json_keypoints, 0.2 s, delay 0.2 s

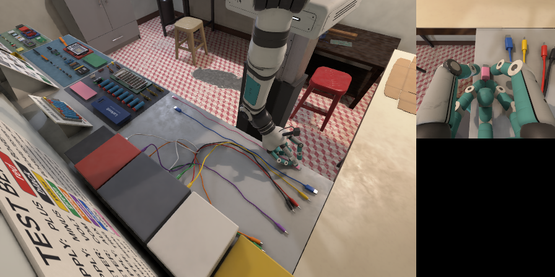R 249 332 24, -10 77 -63, 65 -43 -63, 24, tips 0 -29 147, 26 -9 146, 2 9 147, 12 -17 93, -10 0 147. Base. Camera 717 393 669, -40 -44 -80, -72 70 -3
{"arm": {"points": [261.4, 239.8, 99.6, 235.2, 341.8, 37.9, 263.3, 323.1, 10.4], "thumb": [0.0, -28.7, 146.7], "index": [26.4, -9.2, 146.2], "middle": [2.0, 9.1, 146.7], "ring": [12.4, -17.3, 93.0], "little": [-10.1, 0.1, 146.9]}, "base": [0.0, 0.0, 0.000]}

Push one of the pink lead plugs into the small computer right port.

{"arm": {"points": [261.9, 239.2, 110.9, 236.3, 340.7, 48.6, 263.2, 322.8, 22.3], "thumb": [0.0, -28.8, 146.7], "index": [26.6, -9.1, 146.4], "middle": [-2.4, 7.1, 145.6], "ring": [12.3, -17.3, 93.2], "little": [-8.2, 3.1, 144.9]}, "base": [0.1, 0.0, 0.000]}
